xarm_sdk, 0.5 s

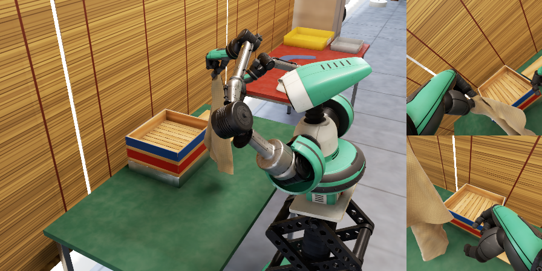R 434 -99 335, -8 50 -86, 99 16 1, 23, tips 15 20 124, 15 73 126, 7 44 74, -10 41 66, -22 39 59. L 441 45 515, 25 -3 -97, -96 14 -25, 0, tips 5 -48 121, 19 -42 122, 6 -45 62, -10 -43 56, -22 -42 51. Base. Camera -245 1289 1095, 44 -74 -51, -86 -51 -1
right.set_servo_cartesian([434.0, -99.4, 335.5, 179.6, -30.1, 99.6])
right.set_gripper_position(207)
right.move_thumb(14.9, 20.1, 124.3)
right.move_index(15.2, 73.3, 125.5)
right.move_middle(6.5, 43.5, 74.1)
right.move_ring(-9.8, 40.7, 65.7)
right.move_little(-21.6, 39.0, 59.2)
left.set_servo_cartesian([440.5, 45.2, 514.8, -165.6, 0.3, -98.3])
left.set_gripper_position(0)
left.move_thumb(5.4, -48.1, 121.2)
left.move_index(18.6, -42.2, 122.3)
left.move_middle(6.4, -44.9, 62.4)
left.move_ring(-10.3, -43.0, 55.8)
left.move_little(-21.8, -41.5, 51.1)
base.move(0.0, 0.0, 0.0)

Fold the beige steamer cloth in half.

right.set_servo_cartesian([433.5, -89.3, 331.3, 179.5, -31.5, 95.6])
right.set_gripper_position(206)
right.move_thumb(14.9, 20.0, 124.5)
right.move_index(14.9, 73.2, 125.6)
right.move_middle(5.8, 43.4, 73.7)
right.move_ring(-10.0, 40.8, 65.3)
right.move_little(-21.2, 39.1, 58.9)
left.set_servo_cartesian([443.1, 56.1, 509.2, -165.3, 0.6, -88.0])
left.set_gripper_position(5)
left.move_thumb(16.9, -65.5, 114.4)
left.move_index(21.1, -26.7, 113.7)
left.move_middle(6.4, -44.5, 63.2)
left.move_ring(-10.5, -43.3, 55.5)
left.move_little(-21.1, -40.6, 51.7)
